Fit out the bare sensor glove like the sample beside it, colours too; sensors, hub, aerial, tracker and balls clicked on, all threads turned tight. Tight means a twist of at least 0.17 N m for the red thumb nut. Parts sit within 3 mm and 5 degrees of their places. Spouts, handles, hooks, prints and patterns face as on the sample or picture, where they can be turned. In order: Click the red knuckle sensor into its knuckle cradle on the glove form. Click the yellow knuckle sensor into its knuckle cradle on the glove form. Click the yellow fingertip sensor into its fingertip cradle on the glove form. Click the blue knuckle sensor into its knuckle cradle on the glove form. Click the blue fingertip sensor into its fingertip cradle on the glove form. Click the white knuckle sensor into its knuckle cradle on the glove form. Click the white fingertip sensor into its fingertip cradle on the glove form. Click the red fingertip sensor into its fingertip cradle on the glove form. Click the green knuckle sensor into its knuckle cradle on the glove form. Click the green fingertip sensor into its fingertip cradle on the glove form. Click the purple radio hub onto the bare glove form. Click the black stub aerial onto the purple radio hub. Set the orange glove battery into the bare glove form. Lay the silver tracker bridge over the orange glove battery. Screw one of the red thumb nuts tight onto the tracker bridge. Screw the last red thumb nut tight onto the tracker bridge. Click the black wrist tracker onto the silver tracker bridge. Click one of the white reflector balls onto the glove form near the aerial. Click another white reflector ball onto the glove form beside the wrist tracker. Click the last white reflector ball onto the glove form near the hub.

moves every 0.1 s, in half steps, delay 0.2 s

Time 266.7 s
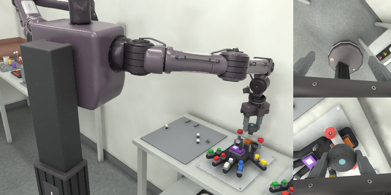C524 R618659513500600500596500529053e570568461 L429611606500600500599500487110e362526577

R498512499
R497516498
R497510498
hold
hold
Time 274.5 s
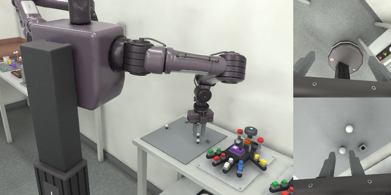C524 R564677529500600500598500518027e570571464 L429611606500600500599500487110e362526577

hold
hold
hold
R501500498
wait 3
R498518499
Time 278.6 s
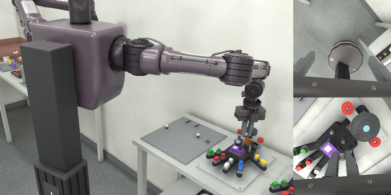C524 R610658497500600500600500509013e567565443 L429611606500600500599500487110e362526577

R500520496
R496510500
R496502500
hold
hold
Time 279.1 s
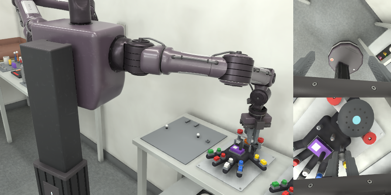C524 R613664496500600500600500509013e567566444 L429611606500600500599500487110e362526577

hold
hold
hold
R497496501
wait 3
R496504500
R496508500
R497510501
R498508499
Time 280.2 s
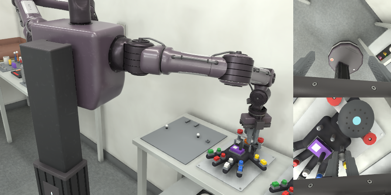C524 R613665496500600500600500509013e567566445 L429611606500600500599500487110e362526577

R498508499
R498508499
hold
hold
R497502498
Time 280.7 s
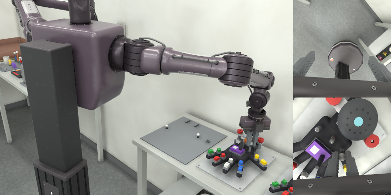C524 R613667496500600500600500509013e567567446 L429611606500600500599500487110e362526577

hold
R497504498
R497516498
R497528498
R497530498
R497528498
R497512498
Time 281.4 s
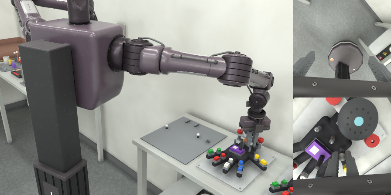C524 R613667496501600500600499509013e568567446 L428611606501600500599499487110e363526577

R497498498
R496494500
hold
hold
hold
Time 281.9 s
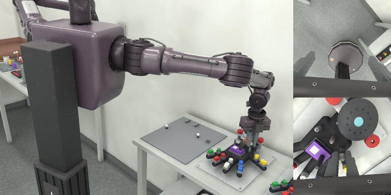C524 R613667496500600500600500509013e567567445 L430611606500600500599500487110e362526577

R496494500500500500510
R496494500500500500509
hold
hold
hold
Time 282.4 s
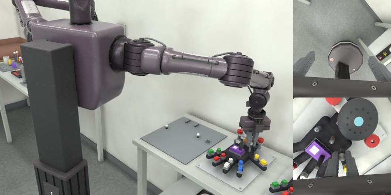C524 R613667496501600500600499509013e567567445 L430611606500600500599500487110e362526577

hold
hold
hold
hold
R498498499
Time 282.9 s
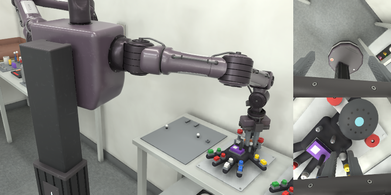C524 R613667496500600500600500509022e567567445 L429611606500600500599500487110e362526577

hold
hold
R497478498
R496456500
R487444509
R474442521
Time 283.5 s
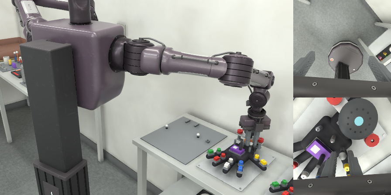C524 R613664496500600500600500509022e567566444 L430611606500600500599500487110e362526577

R454456542
R439474558499500502505
R430488569e512494534
R425496573e511494538
R422500576e510500547
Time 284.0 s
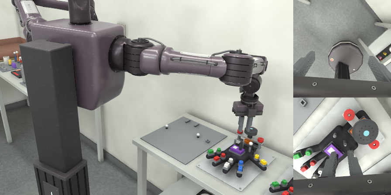C524 R602653506500600500600500509023e568564445 L429611606500600500599500487110e362526577

R421502575500502500500e512502555
R422506573e510502561
R423514572e507506564
R427530569e506512573
R434544565
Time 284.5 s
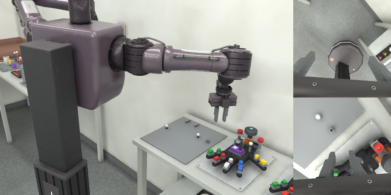C524 R581654527500600499600500508027e570565460 L429611606500600500599500487110e362526577

R450556548
R465562532
R480560516
R491552503
R498540499
